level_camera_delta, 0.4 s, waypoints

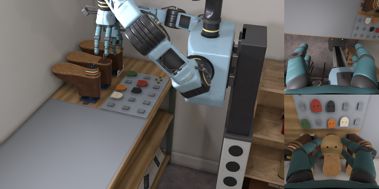R -126 862 1776, 0 100 0, -33 0 -94, 45, tips 19 -30 131, 19 31 131, -19 34 131, -19 -34 131. L -113 604 1293, 0 100 0, 26 0 97, 112, tips 19 66 131, 19 -66 131, -19 -66 131, -19 66 131. Base. Camera 1088, 1 54 84, 100 -2 0

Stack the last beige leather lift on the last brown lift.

R453504517500500500485t500508499i500488497m500486497r500513498 L500500500 B500500500
